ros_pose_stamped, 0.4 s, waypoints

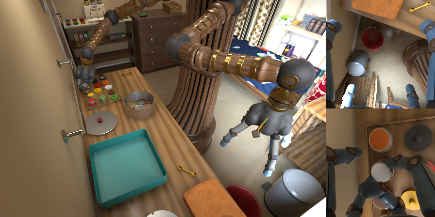R 704 -457 50, 16 -35 -92, -39 83 -39, 19, tips 0 -64 179, 30 0 179, 0 -26 113, -30 0 179. L 556 674 284, 0 0 -100, 70 -71 0, 195, tips 0 110 179, 110 0 179, 0 -110 179, -110 0 179. Base. Camera 1066 709 798, -53 -52 -67, -71 71 1
right_pose: {position: {x: 0.7039, y: -0.4573, z: 0.0504}, orientation: {x: -0.214, y: 0.957, z: -0.193, w: 0.042}}
right_gripper: {position: 0.0190}
right_thumb: {thumb_x: 0.0000, thumb_y: -0.0644, thumb_z: 0.1792}
right_index: {index_x: 0.0301, index_y: -0.0001, index_z: 0.1787}
right_middle: {middle_x: 0.0000, middle_y: -0.0258, middle_z: 0.1131}
right_ring: {ring_x: -0.0299, ring_y: -0.0003, ring_z: 0.1788}
left_pose: {position: {x: 0.5565, y: 0.6740, z: 0.2836}, orientation: {x: -0.925, y: -0.380, z: 0.002, w: 0.002}}
left_gripper: {position: 0.1954}
left_thumb: {thumb_x: 0.0000, thumb_y: 0.1097, thumb_z: 0.1789}
left_index: {index_x: 0.1098, index_y: 0.0000, index_z: 0.1788}
left_middle: {middle_x: 0.0000, middle_y: -0.1098, middle_z: 0.1788}
left_ring: {ring_x: -0.1098, ring_y: 0.0000, ring_z: 0.1788}
base: {forward: 0.0000, left: 0.0000, turn_left: 0.000}

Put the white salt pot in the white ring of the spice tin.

right_pose: {position: {x: 0.7040, y: -0.4569, z: 0.0714}, orientation: {x: -0.214, y: 0.957, z: -0.192, w: 0.041}}
right_gripper: {position: 0.0191}
right_thumb: {thumb_x: 0.0000, thumb_y: -0.0645, thumb_z: 0.1792}
right_index: {index_x: 0.0232, index_y: 0.0008, index_z: 0.1758}
right_middle: {middle_x: 0.0000, middle_y: -0.0257, middle_z: 0.1131}
right_ring: {ring_x: -0.0234, ring_y: -0.0001, ring_z: 0.1763}
left_pose: {position: {x: 0.5565, y: 0.6740, z: 0.2837}, orientation: {x: -0.925, y: -0.380, z: 0.002, w: 0.001}}
